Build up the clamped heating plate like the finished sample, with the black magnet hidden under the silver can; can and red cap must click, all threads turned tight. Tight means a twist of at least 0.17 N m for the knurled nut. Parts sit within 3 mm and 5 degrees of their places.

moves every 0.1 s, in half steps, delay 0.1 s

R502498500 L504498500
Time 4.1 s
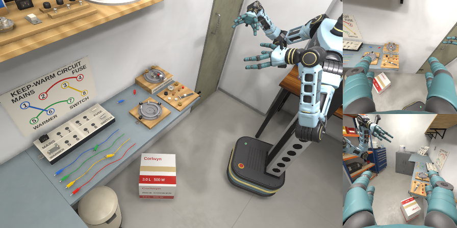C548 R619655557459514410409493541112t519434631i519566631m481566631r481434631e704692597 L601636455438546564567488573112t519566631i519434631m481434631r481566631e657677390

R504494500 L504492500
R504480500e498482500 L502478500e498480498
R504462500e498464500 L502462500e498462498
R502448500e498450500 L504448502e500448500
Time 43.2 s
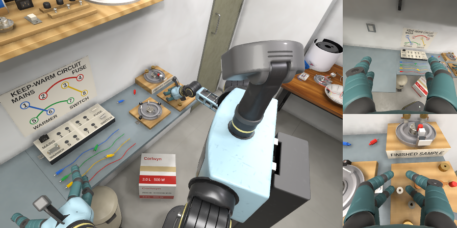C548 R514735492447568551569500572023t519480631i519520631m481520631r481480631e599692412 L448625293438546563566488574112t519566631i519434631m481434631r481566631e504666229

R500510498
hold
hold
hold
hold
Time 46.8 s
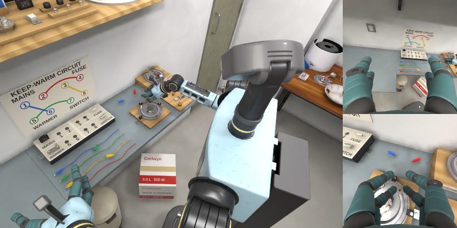C548 R483724477434569528537498593023t519480631i519520631m481514630r481486629e588691426 L448625293438546563566488574112t519566631i519434631m481434631r481566631e504666229

hold
hold
hold
R502498498
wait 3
R502502498
R502504498
R502506498
R502508500
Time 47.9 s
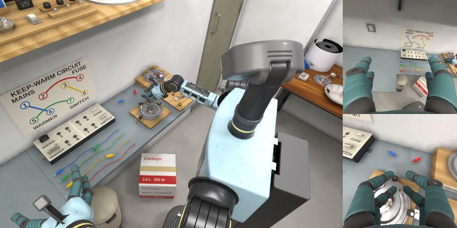C548 R483724476434569528537498593023t519480631i519520631m481514630r481486629e588691426 L448625293438546563566488574112t519566631i519434631m481434631r481566631e504666229

R502508500
R502508500
R502510498e503496505
R502510498e503496505
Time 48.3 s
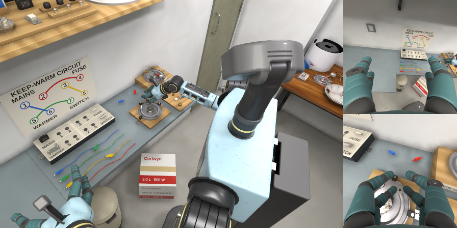C548 R483726476434569528537498593023t519480631i519520631m481514630r481486629e588691426 L448625293438546563566488574112t519566631i519434631m481434631r481566631e504666229

R502512500e502498502
R502512500
R502512500
R502512498
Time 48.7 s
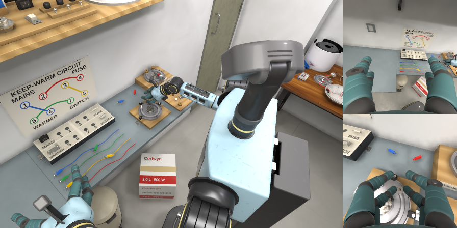C548 R483728476434569528537498593023t519480631i519520631m481514630r481486629e588691426 L448625294438546563566488574112t519566631i519434631m481434631r481566631e504666229

R502510498
R502510498
R502512500
R502512500
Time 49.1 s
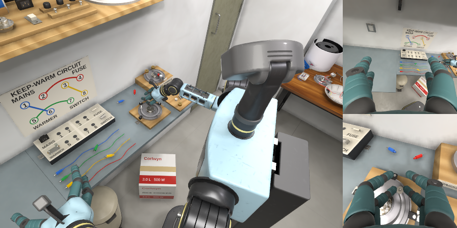C548 R483730476434569528537498593023t519480631i519520631m481514630r481486629e588691426 L448625293438546563566488574112t519566631i519434631m481434631r481566631e504666229

hold
hold
hold
hold
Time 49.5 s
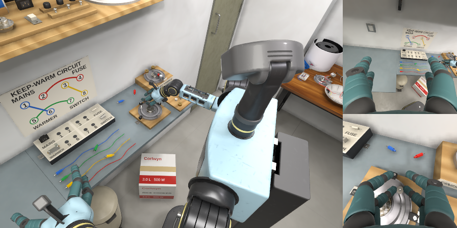C548 R483731476434569528537498593023t519480631i519520631m481514630r481486629e587691425 L448625293438546563566488574112t519566631i519434631m481434631r481566631e504666229

Rm500503499r500498499
hold
Rr500498499
Rm500504500r500497500
Rm500503501r500494501
Rm500502501r500496501
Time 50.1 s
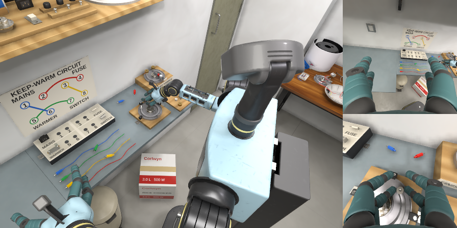C548 R483731476434569528537498593023t519480631i519520631m481518630r481483629e587691425 L448625294438546563566488574112t519566631i519434631m481434631r481566631e504666229

hold
Rr500499501
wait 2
R502492500m500501500r500500501
R502480500
R504456501
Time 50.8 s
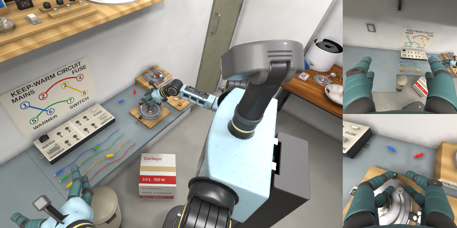C548 R483731476434569528537498593023t519480631i519520631m481520631r481480630e588691426 L448625294438546563566488574112t519566631i519434631m481434631r481566631e504666229

R508434501500504500500
R529422508500528500500
R556424520500558500500
R588448531500584502500
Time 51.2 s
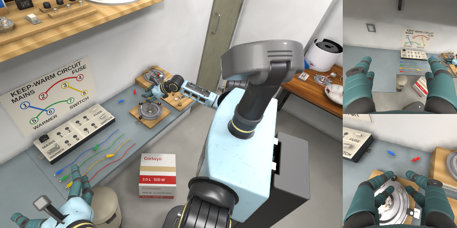C548 R485721477436570532544498590023t519480631i519520631m481520631r481480631e589692424 L448625294438546563566488574112t519566631i519434631m481434631r481566631e504666229

R613476541500598502500e495536412
R629498547500606502500e487534409
R635510548500608500500e474530417
R633518548500608500500e460526428
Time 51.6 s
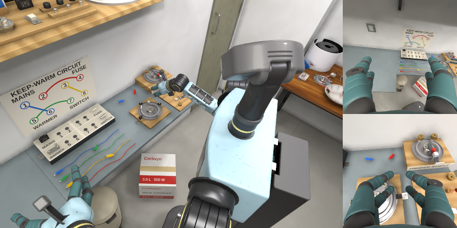C548 R503717484459569559582500557023t519480631i519520631m481520631r481480631e587697410 L448625293438546563566488574112t519566631i519434631m481434631r481566631e504666229

R625528542502604500500e452522442
R602546533502592500500
R573562523502578498500
R545566513500552498500
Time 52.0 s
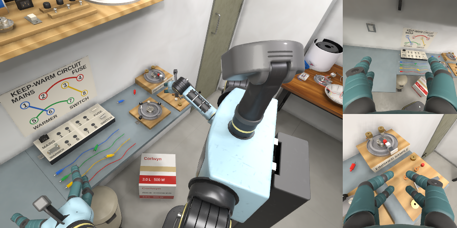C548 R522722491495569572600501506023t519480631i519520631m481520631r481480631e580700402 L448625293438546563566488574112t519566631i519434631m481434631r481566631e504666229

R522562503
R510542499
R504524499
hold
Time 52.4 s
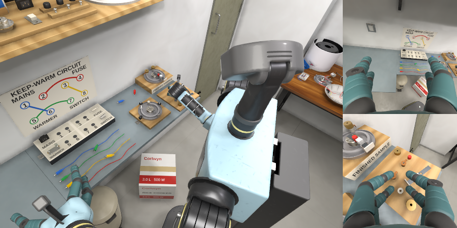C548 R526730492508569572599500489023t519480631i519520631m481520631r481480631e576701400 L448625293438546563566488574112t519566631i519434631m481434631r481566631e504666229

hold
hold
hold
R502512500
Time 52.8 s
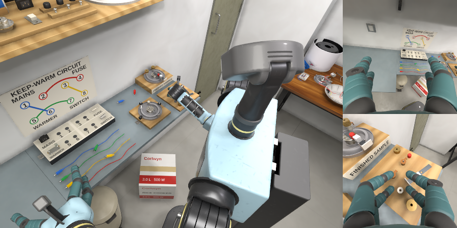C548 R526731492508569572599500489023t519480631i519520631m481520631r481480631e576701400 L448625293438546563566488574112t519566631i519434631m481434631r481566631e504666229

R504524501502502502500
R504532501e506498501
R504530501e506498501
R502522500500500500500
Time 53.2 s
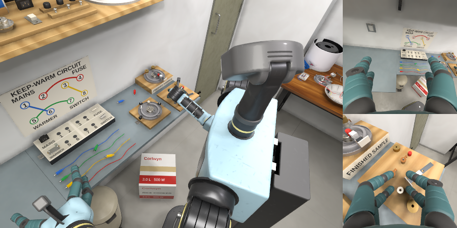C548 R526735493508569572599500488023t519480631i519520631m481520631r481480631e577701400 L448625293438546563566488574112t519566631i519434631m481434631r481566631e504666229

hold
hold
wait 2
Rm500497500r500504500
Rm500496499r500506498
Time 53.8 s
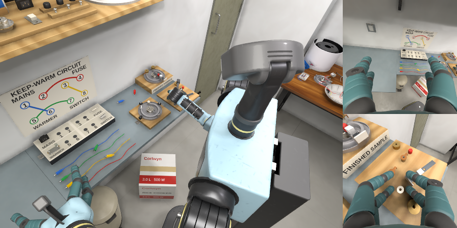C548 R526737493508569572599500488023t519480631i519520631m481520631r481480631e577701400 L448625293438546563566488574112t519566631i519434631m481434631r481566631e504666229

Rm500496499r500506498
Rm500495499r500506498
Rr500505499
Rm500496500r500504499
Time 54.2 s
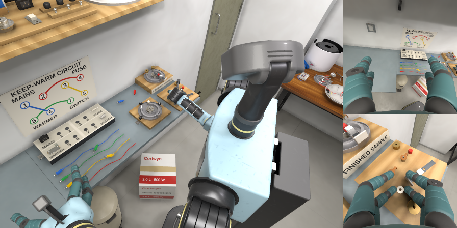C548 R526737493508569572599500488023t519480631i519520631m481516630r481486629e577701400 L448625293438546563566488574112t519566631i519434631m481434631r481566631e504666229

Rr500504499
Rm500496500r500504499
Rm500496499
hold
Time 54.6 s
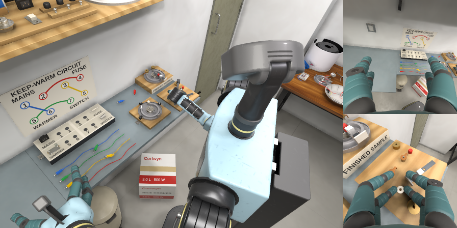C548 R526737493508569572599500488023t519480631i519520631m481515631r481487629e577701400 L448625293438546563566488574112t519566631i519434631m481434631r481566631e504666229

hold
R504492501
R504480501
R502458500
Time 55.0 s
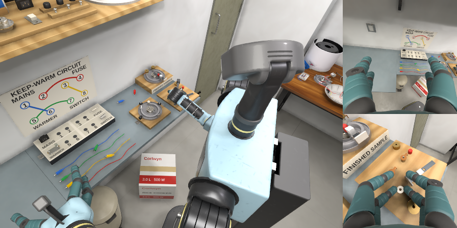C548 R526736493508569572599500488023t519480631i519520631m481515630r481487629e577701400 L448625293438546563566488574112t519566631i519434631m481434631r481566631e504666229

R500432500500498500500
R489404494500488500500e504498513
R474386486500476500500e507498519
R442390469500466500500e499498522
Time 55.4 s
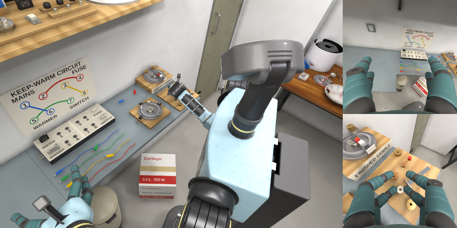C548 R524723492505569572600500494023t519480631i519520631m481515630r481487629e577700402 L448625293438546563566488574112t519566631i519434631m481434631r481566631e504666229

R414406453500460498500e483500522
R387432441500456498500e469500520
R372456435500456498500e461500515
R365480430500454500500e458500510
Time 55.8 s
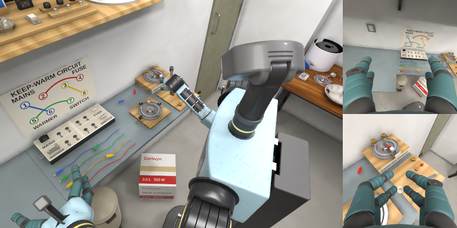C548 R508710484489569572599499516023t519480631i519520631m481515630r481487629e573700405 L448625293438546563566488574112t519566631i519434631m481434631r481566631e504666229

R363500430500454500500e457498506
R369520430500456500500e461500502
R378536436500458500500e465498501
R399550445500464500500e476500501
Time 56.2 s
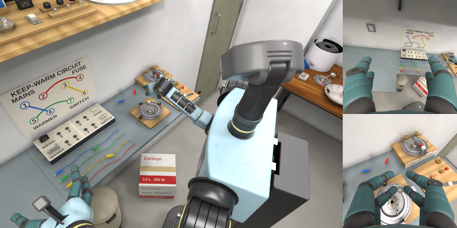C548 R486712473473569567592498539023t519480631i519520631m481515630r481487629e566700406 L448625293438546563566488574112t519566631i519434631m481434631r481566631e504666229

R419558456500470502500
R448560470500480502500
R470556482
R489540492
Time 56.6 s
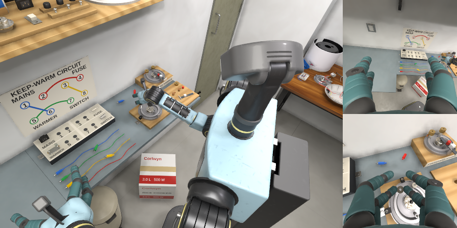C548 R475721467465569563586498550023t519480631i519520631m481515630r481487629e564700405 L448625293438546563566488574112t519566631i519434631m481434631r481566631e504666229

hold
R502510498
hold
hold
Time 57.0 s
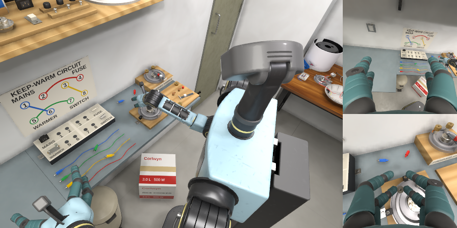C548 R475724466464569563586498551023t519480631i519520631m481515630r481487629e565700404 L448625293438546563566488574112t519566631i519434631m481434631r481566631e504666229

hold
R502502502
R501504504
R501508504
R501508504
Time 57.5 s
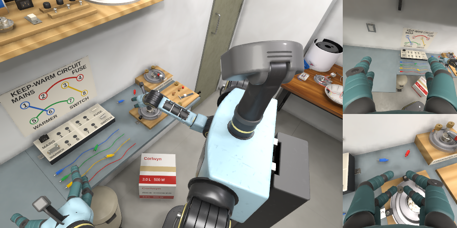C548 R475724467464569563586498551023t519480631i519520631m481515630r481487629e565700404 L448625293438546563566488574112t519566631i519434631m481434631r481566631e504666229

R502508502
R502508500498498500500
R502508500
R504510501
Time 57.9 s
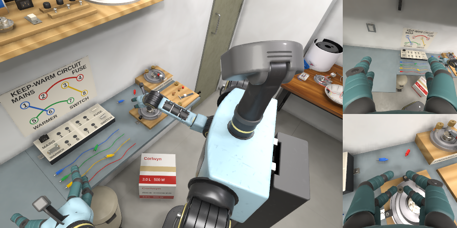C548 R475726467464569562586498552023t519480631i519520631m481515630r481487629e565700405 L448625293438546563566488574112t519566631i519434631m481434631r481566631e504666229

R504512501500500500500
R502512500
R502512500
R502512500
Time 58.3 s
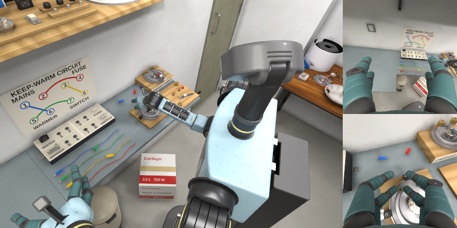C548 R475728467464569562586498552023t519480631i519520631m481515630r481487629e565700404 L448625293438546563566488574112t519566631i519434631m481434631r481566631e504666229

R502512500
R502512500
R502512500
R502512500
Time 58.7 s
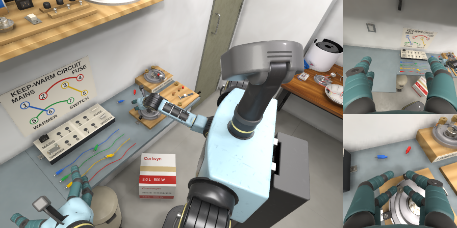C548 R475730467464569562586498552023t519480631i519520631m481515630r481487629e565700404 L448625293438546563566488574112t519566631i519434631m481434631r481566631e504666229

R502510500
hold
hold
hold
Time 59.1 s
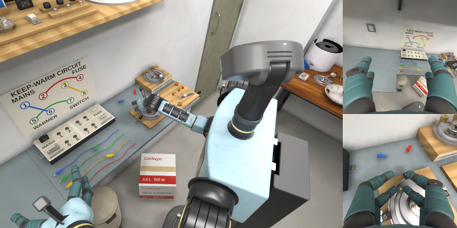C548 R475731467464569562586498552023t519480631i519520631m481515630r481487629e565700404 L448625293438546563566488574112t519566631i519434631m481434631r481566631e504666229

hold
Rm500502499r500498499
hold
Rm500502499r500498499
Rm500503500r500497500
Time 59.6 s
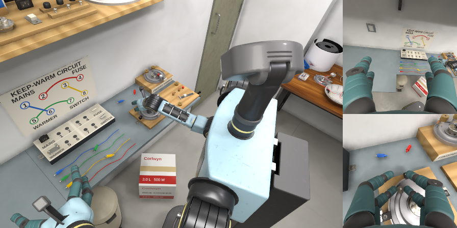C548 R475731467464569562586498552023t519480631i519520631m481517630r481485629e565700404 L448625293438546563566488574112t519566631i519434631m481434631r481566631e504666229

Rm500505501r500495501
Rm500504501
R504500501r500498501
Rm500501501
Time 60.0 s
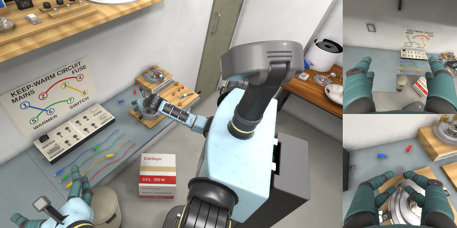C548 R475731467464569562586498552023t519480631i519520631m481521630r481481630e565700404 L448625293438546563566488574112t519566631i519434631m481434631r481566631e504666229

Rr500500501
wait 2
R502484500r500499501
R502468500e499498510
R502454500
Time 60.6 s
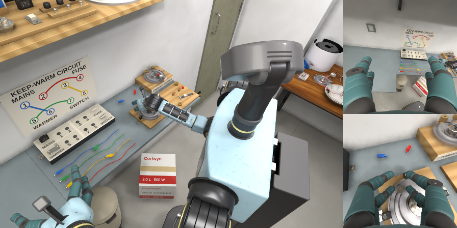C548 R475729467464569562586498552023t519480631i519520631m481521631r481480631e565700404 L448625293438546563566488574112t519566631i519434631m481434631r481566631e504666229

R502450500
R502462502
hold
hold
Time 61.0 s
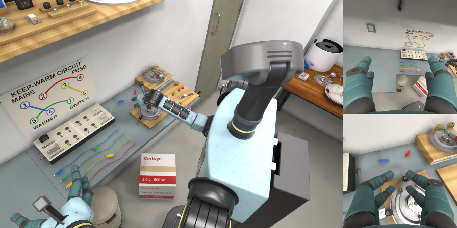C548 R475723467464569562586498552023t519480631i519520631m481521631r481480631e565700405 L448625293438546563566488574112t519566631i519434631m481434631r481566631e504667229

hold
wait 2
Rt500493502i500507502m500507502r500494502
Rt500479504i500519504m500521504r500479504
Rt500467502i500537502m500532502r500468502
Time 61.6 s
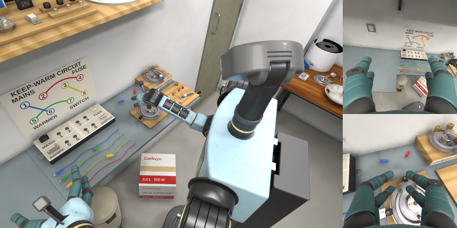C548 R475723467464569562586498552029t519477632i519522632m481524632r481478632e564700405 L448625293438546563566488574112t519566631i519434631m481434631r481566631e504667229

Rt500461498i500539499m500539498r500460498
Ri500528497
Ri500518496r500481496
Rm500508498r500491498
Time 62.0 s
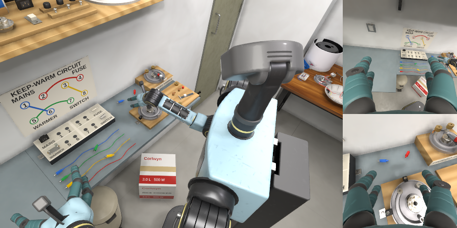C548 R475723467464569562586498552106t519437632i519560633m481561632r481440632e564700405 L448625293438546563566488574112t519566631i519434631m481434631r481566631e504666229

Rt500498500
R506498503t500505500i500495500m500495500r500506500
R520492513500492500500t500512500i500488500m500488500r500512500
R538484528500482500500r500512500
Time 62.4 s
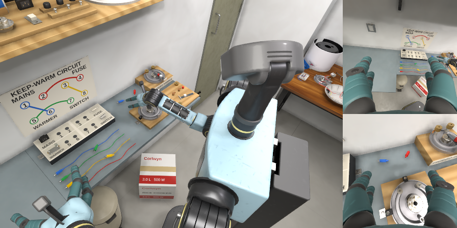C548 R475723467464569562586498552110t519437631i519563631m481563631r481437631e565700406 L448625293438546563566488574112t519566631i519434631m481434631r481566631e504666229

R557484541500470500500t500511500i500489500m500490500r500511500
R566488548500462500500t500511500i500489500m500490500r500511500
R571494553500458500500t500512496i500489498m500489499r500511497e600474561
R571496555498456500500t500511491i500489494m500489495r500511492
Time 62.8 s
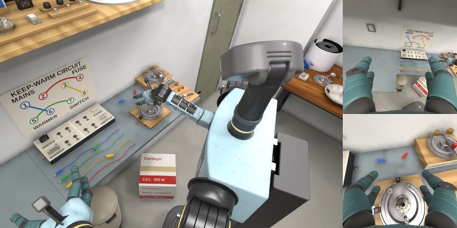C548 R483721473454569556576498565081t519452631i519549632m481550632r481451631e578698412 L448625293438546563566488574112t519566631i519434631m481434631r481566631e504667229

R571496555493454493500t500515484i500488487m500489489r500513486
R571494553488456486500t500514484i500484482m500484482r500516483
R571492551485456480500t500512487i500487485m500486484r500513486
R571492551483456475500t500509492i500490489m500489488r500510490
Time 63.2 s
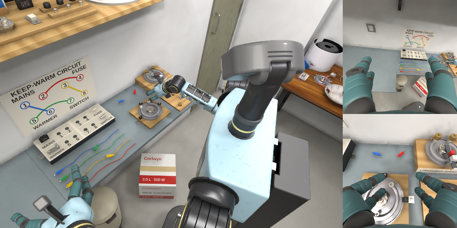C548 R494721481446574540558498582047t519470615i519533619m481534620r481467618e591690425 L448625293438546563566488574112t519566631i519434631m481434631r481566631e504666229

R571492551484456473500t500508496i500492493m500492492r500508494
R569492551484456471500t500509498i500492496m500492495r500508496
R567492550486456472500t500504499i500491498m500491497r500509498
R567494550488456470500i500500499m500499499r500500499
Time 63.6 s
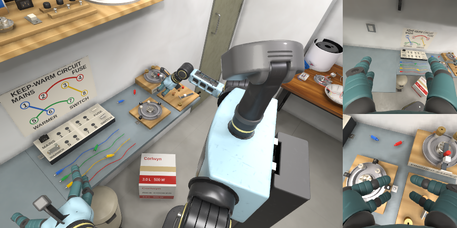C548 R505720489450584521536498593027t519480609i519523610m481524610r481477610e596681436 L448625294438546563566488574112t519566631i519434631m481434631r481566631e504667229

R567496552490458470500t500504499i500497498m500498498r500502498
R567500552492458469500t500503500i500497500m500496500r500503500
R567504552494458469500t500502499i500495498m500496498r500505498
R567508552499456467500t500502498i500493497m500493497r500507497
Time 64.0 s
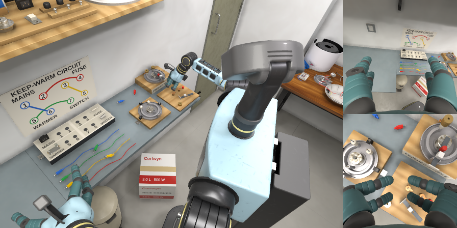C548 R516721497462592505513499599020t519483609i519519609m481520609r481481609e594672445 L448625294438546563566488574112t519566631i519434631m481434631r481566631e504667229

R565512552501456468500t500501500i500499500m500499500r500501500
R564518550503456468500t500500501i500500501m500499501
R562524549503456466500m500501502
R558530547505456466500t500499501
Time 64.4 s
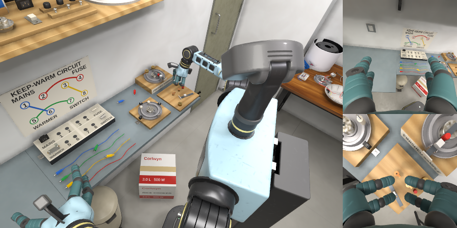C548 R526723506478598498488499599017t519484609i519517608m481517608r481483608e590665451 L448625294438546563566488574112t519566631i519434631m481434631r481566631e504666229

R551542542509456467500
R540554534511458469500
R525560522509470477500
R513560510506482487500
